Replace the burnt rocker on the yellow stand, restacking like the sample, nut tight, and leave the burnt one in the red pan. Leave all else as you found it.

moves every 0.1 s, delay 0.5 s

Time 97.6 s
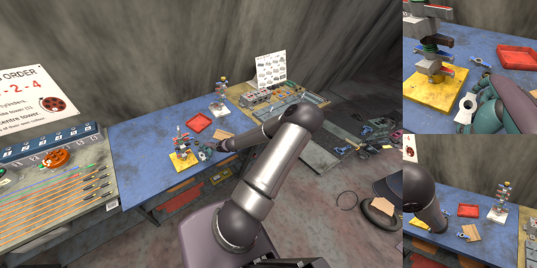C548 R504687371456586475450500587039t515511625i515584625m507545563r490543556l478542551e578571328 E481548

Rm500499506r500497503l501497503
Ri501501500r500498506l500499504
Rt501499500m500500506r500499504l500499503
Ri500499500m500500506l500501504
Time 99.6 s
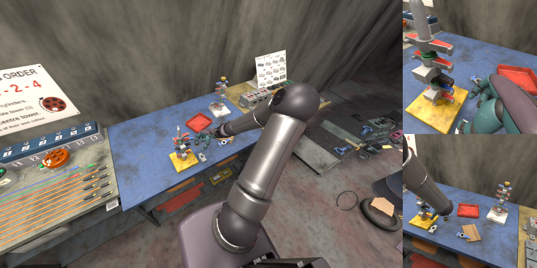C548 R499659378460587470439500579029t515516625i515576626m507544574r490540566l479539560e554547320 E481548

R471473484500493500500
R469484472
R467493462
R470498461
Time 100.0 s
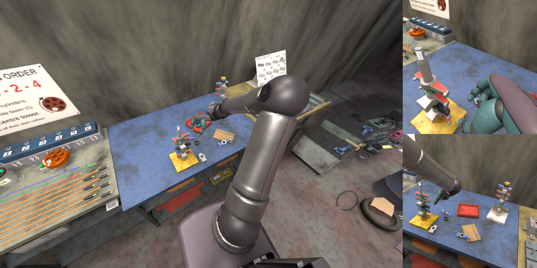C548 R493639385466587463426500568024t515520624i515573625m507544574r490540566l479539559e547543318 E481548

R475500466
R484500477
hold
hold
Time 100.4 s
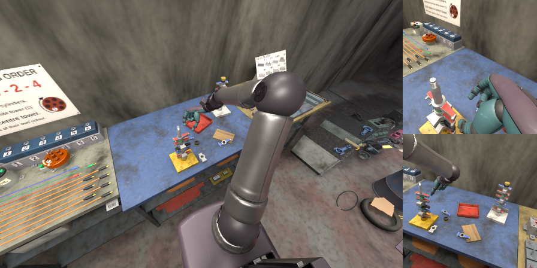C548 R483631381469587461421500562027t515518624i515575625m507544574r490540566l479539560e542539313 E481548

R500500498
hold
hold
R500502499
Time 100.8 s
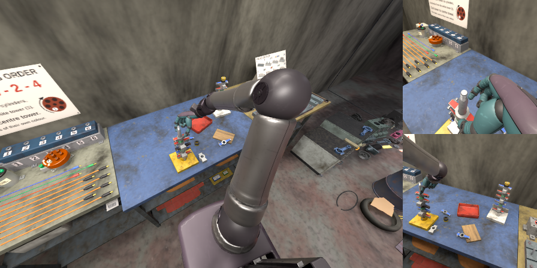C548 R476630371469587461421500562027t515518624i515575625m507544575r490540566l479539560e540536309 E481548

R500505499
R500511499
R501516499t500506500i500495500
R501516499
R501513499t500505500i500495500
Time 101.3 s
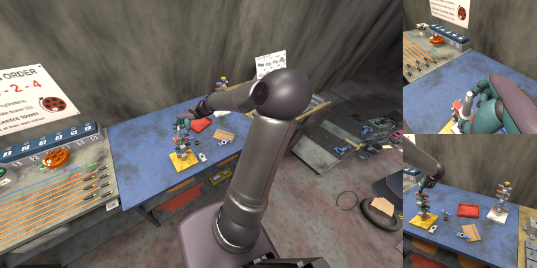C548 R475631370469587461421500562027t515518624i515575625m507544575r490540566l479539560e540536309 E481548

R501508499500499500500t500504500i500495500
Rt500504500i500495500
Rt500504500i500495500
R500499499500500500500t499500500i500499500
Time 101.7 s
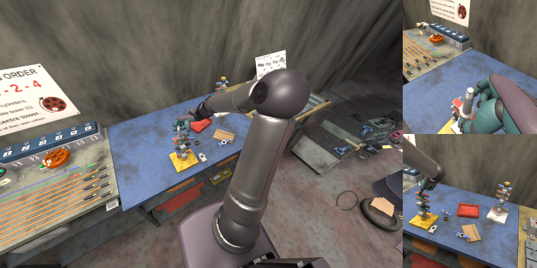C548 R475635370469587461421500562021t515522624i515572625m507544574r490540566l479539560e541538311 E481548

Rt500508498i501491498m500499499r500500499l500500499
Rt501517495i502483495m500500497r500500497l501500497
R501496499t502523492i503478492m500500497
R501491499t502522493m500500497r500500497l501501497
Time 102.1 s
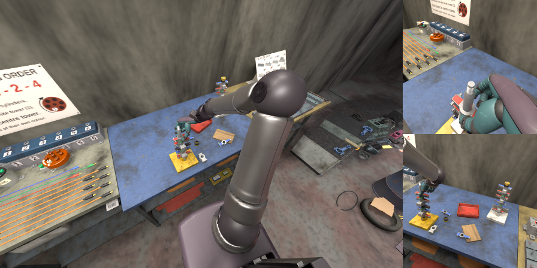C548 R475637370470587460421500561015t515526625i515567626m507544575r490540566l479539560e542539313 E481548

R501479499t502522493i504477492m500500497r500500497l501500497
R500466499m500500497r500500497l501500498
R500454500t502523493m500500497r500500497l500500498
R501446499
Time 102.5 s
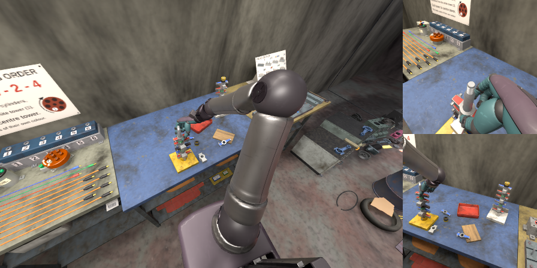C548 R475637370470587460421500561012t515528624i515566625m507544572r490540564l479539558e541539313 E481548

R502443499m500500497r500501497l500500498
R503443500
R510451505500501500500m500500497r500501498l500501498
R521464512500502500500
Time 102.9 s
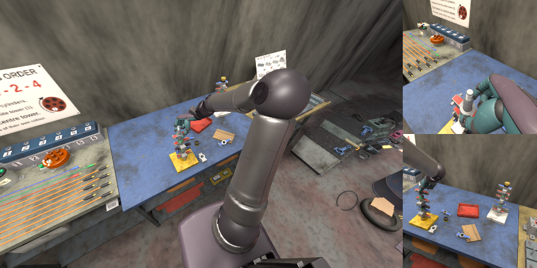C548 R475628370470587461421500561012t515528624i515565625m507544568r490540560l479539555e540536307 E481548

R536480521500503500500m500501498r500501499
R549493529499504501500
R555505533499505501500r499501499l500501499
R555514533500506501500
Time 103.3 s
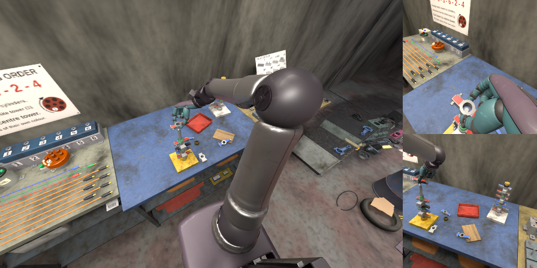C548 R476610371470587461421500561012t515528624i515565625m507544565r490541558l479540552e537532299 E481548

R549524529500506500500
R541534523500506500500
R532545518500505499500
R523555513500505500500
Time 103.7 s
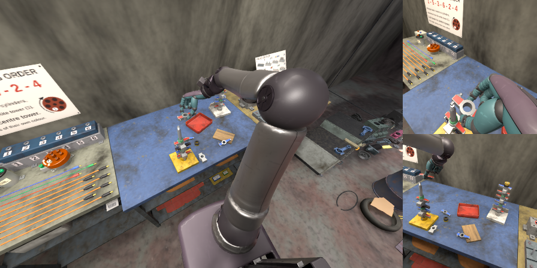C548 R489606379468586462424500565013t515528624i515565625m507545563r490542557l478541551e540533301 E481548

R517562509501506500500
R512568506501506500500
R510570505501506499500
R509571504500506499500
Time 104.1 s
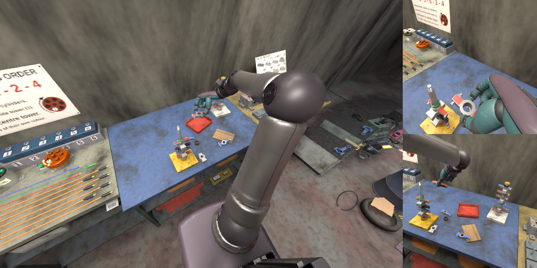C548 R501614387465586463428500569013t515528624i515565625m507545563r490542556l478541551e545536307 E481548

R509571504500506500500
R509572503500506500500
R508571503501506500500
R506569503501506499500e517540529
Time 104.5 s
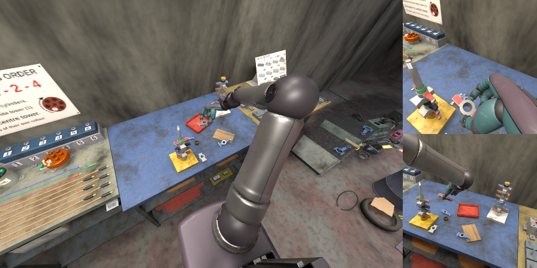C548 R507637391463586466432500574013t515528624i515565625m507545563r490542556l478541551e552544317 E481548

R504565502501505499500e516540527
R503562500500505499500e516541524
R502554499500504500500e515538520
R501543499
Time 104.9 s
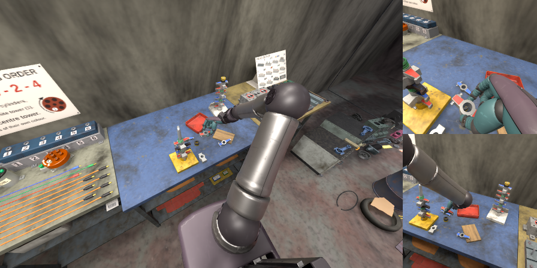C548 R510660392460586468437500578013t515528624i515565625m507545563r490542556l478541551e559555327 E481548

R500529499
R499518499
R499509499t501512497i502489497r500501500
R500505499t500499500i500499500r500500499
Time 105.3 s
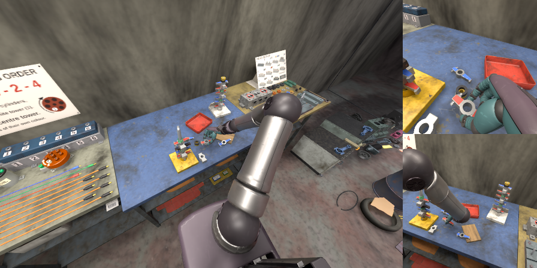C548 R511681393459586470442500581013t515528624i515565625m507545563r490542556l478541551e564568335 E481548

Rt500498500i500502500r500499500
Rt500496500i500504500r500499500
Rt500494500i500507500m500499503r500499502l500499501
Rm500499506r500499503l501497503
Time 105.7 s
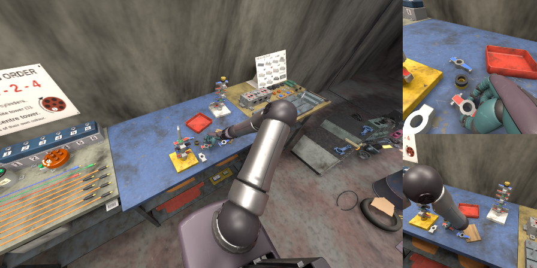C548 R511689393459586471442500582013t515528624i515565625m507545563r490542556l478541551e566574338 E481548

Rt500497500i500503500m499500506r500499507l501498505
Rm499500506
Rm500500505
Rm500500502r500500502l500500502
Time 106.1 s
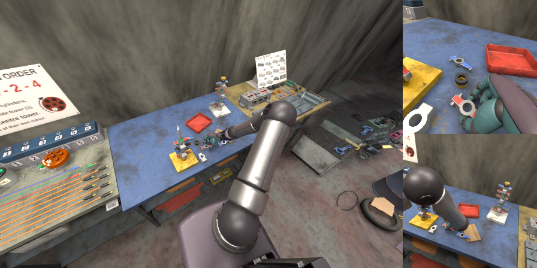C548 R511690393459586471443500582020t515523624i515570625m507545564r490541556l478541551e566575338 E481548

R499499499m500500502r500500502
Rr500500502l500500502
Rr500500502l501500502
hold
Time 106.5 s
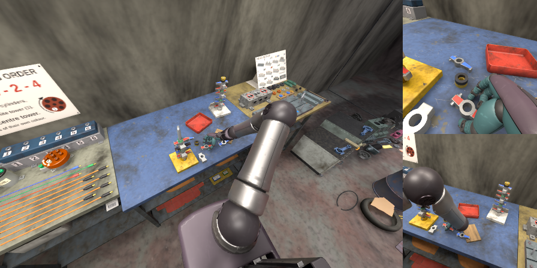C548 R511690393459586471443500582024t515520624i515574625m506544572r490540563l479539556e566575338 E481548

hold
R500494499
R500488499
R499476499
R498464498
R493453497500498500500
R487446496500496500500
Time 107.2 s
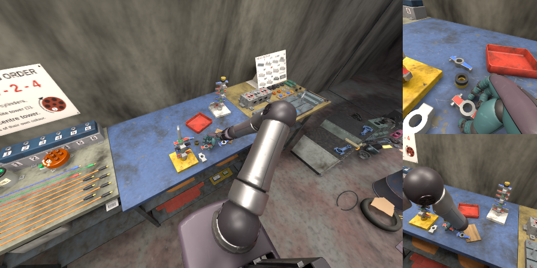C548 R511689393459586471443500582024t515520624i515574625m506544574r490540566l479539559e566575338 E481548

R480442495500493500500
R475440493500492500500
R472439492500491500500
R471438492500490500500
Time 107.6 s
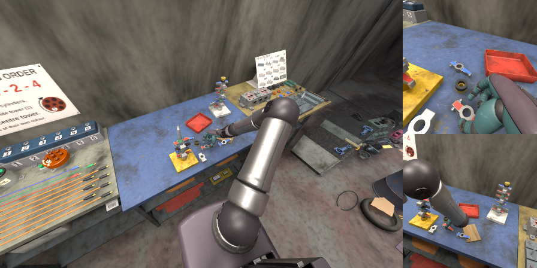C548 R511680393459586471442500582024t515520624i515574625m506544574r490540566l479539559e564567335 E481548

R471439492500490500500
R471442491500491500500
R470449486500492500500
R469458481500493500500
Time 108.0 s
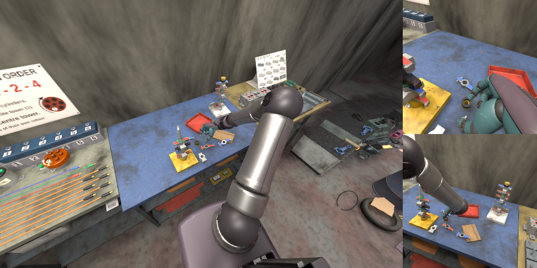C548 R504661391462587468436500577024t515520624i515574625m506544574r490540566l479539559e556555328 E481548

R467471473
R465482468500497501500
R464491463
R465496461
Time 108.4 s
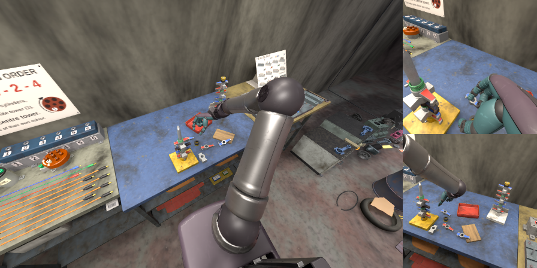C548 R496644389465587465429500571024t515520624i515574625m506544574r490540566l479539559e550548323 E481548

R472499466
R479500474
R488501485
hold
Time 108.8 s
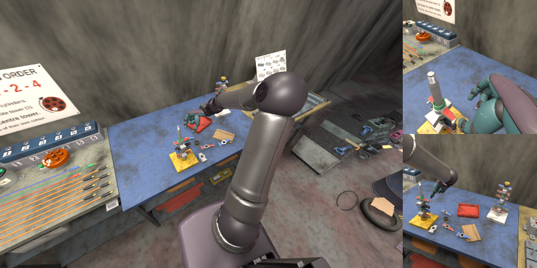C548 R483635380467587463426500567024t515520624i515574625m506544574r490540566l479539559e544540314 E481548

R499500497
hold
hold
R501499499
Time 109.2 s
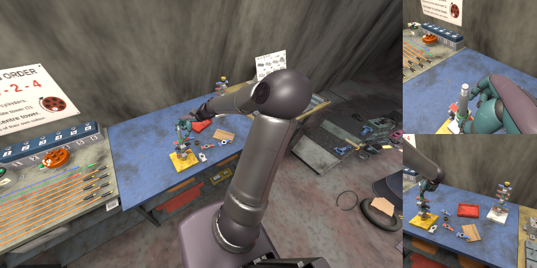C548 R475635371466587463426499567024t515520624i515574625m506544574r490540566l479539559e541537310 E481548

hold
hold
hold
hold
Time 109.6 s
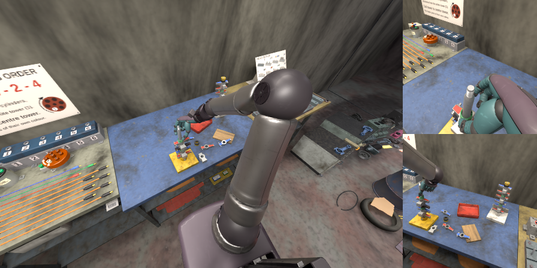C548 R475635370466587463425499567024t515520624i515574625m506544574r490540566l479539559e541537310 E481548

R501502499
R501505499
R501511499
R501516499t500505500i500495500
R501516499499501499500
R501514499t500505500i500495500
Rt500504500i500495500
Rt500504500i500495500
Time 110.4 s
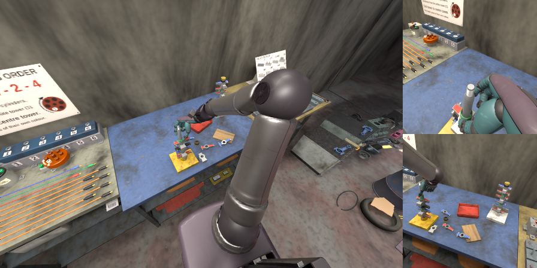C548 R475636370466587463425499567024t515520624i515574625m506544574r490540566l479539559e542537310 E481548

Rt500504500i500494500
R501500499t500502499i500496499
Rt501509498i501490497m500500498r500501498l500501499
Rt501517495i502484494m500500497r500500497l500500497
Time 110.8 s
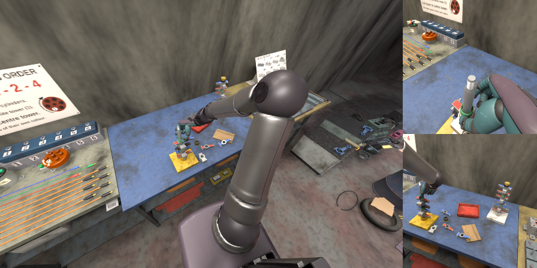C548 R475641370467586462426501567015t515526624i515568626m506544574r490540566l479539559e542539313 E481548

Rt502519494i503483494m500500497r500500497
R501498499t502519494i503483494m500500497r500500497l501501497
R501493499m500500497r500500497l501501498
R500486499i502482494m500500497r500500497l501501498
R500473499m500500497r500500497l500500498
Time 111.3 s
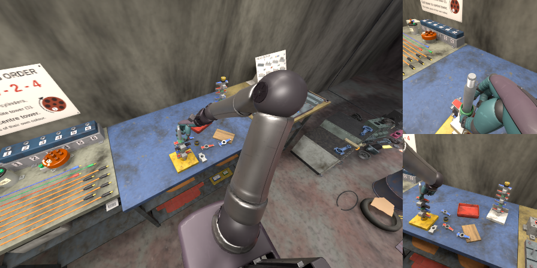C548 R475641370467587462426501567012t515527624i515564625m506544573r490540565l479539558e542539314 E481548

R500460499
R501450499t501518495m500500497r500501497l500500498
R501445499
R501443499m500500497l500501498
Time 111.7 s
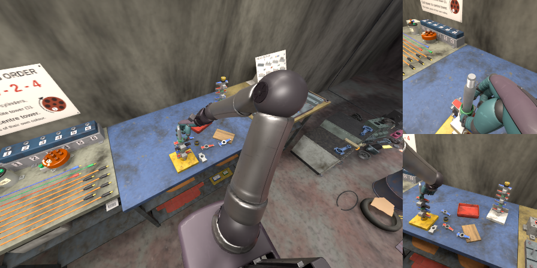C548 R475640370467587462426501567011t515528624i515564625m506544568r490540561l479540555e542538313 E481548

R501443500
R505447504m500501498r499501499l500501499
R510455511500501501500
R522471524500502501500
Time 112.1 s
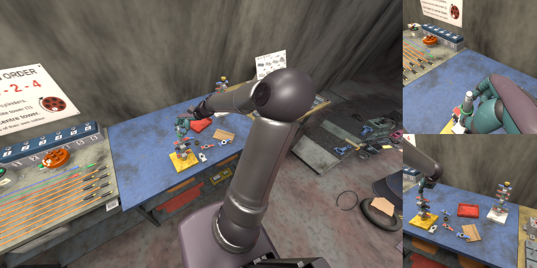C548 R475626370467587463426501567011t515528624i515564625m507544565r490541557l479540552e539534304 E481548

R532485536500504501500r500502499
R540498546500505500500
R544506550500505500500
R543514548500505500500
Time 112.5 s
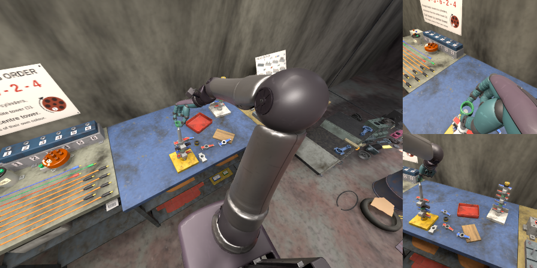C548 R476609372467587463426501568012t515528624i515564625m507545562r490542556l478541551e537531296 E481548

R539521544500505500500
R532530537500506500500
R526539531500506500500
R520551524501506500500
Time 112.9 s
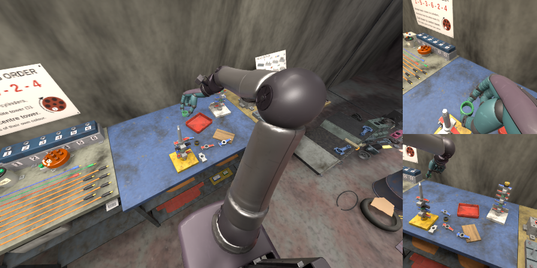C548 R487606385465587465429500571012t515528624i515564625m507545562r490543556l478541551e540534303 E481548

R514560517501506500500
R510566513501506500500
R507569510500506500500
R506570510500506500500
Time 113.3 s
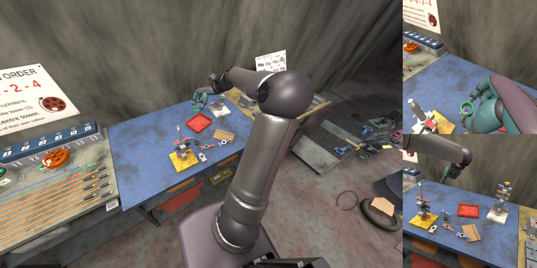C548 R498614398462586466434500575012t515528624i515564625m507545562r490543556l478541551e545540314 E481548

R506570509500506500500e510531531
R506570509501506499500e511534530
R506570508501506499500e512537530
R505569507501505499500e514541528
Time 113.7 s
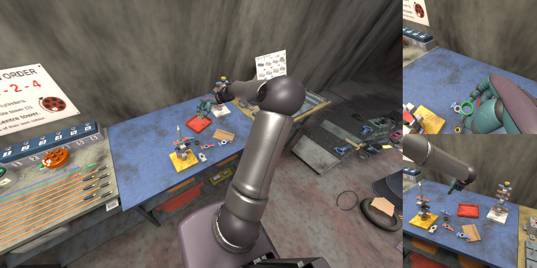C548 R502632403460586469438500579012t515528624i515564625m507545562r490543556l478541551e549546321 E481548

R504567505500505500500e514542526
R503563503500505500500
R501558501500505500500
R501547500
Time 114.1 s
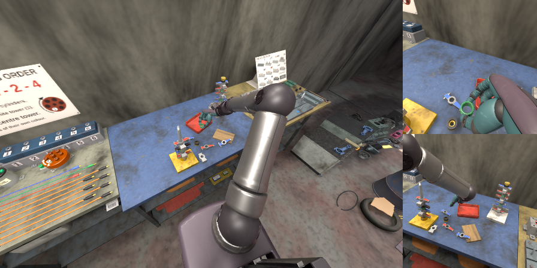C548 R504658407458586472444500583012t514528624i515564625m507545562r490543556l478541551e554559333 E481548

R500536499
R501523499
R500514498501501500500t501514496i502487496
Rt501505499i501495499
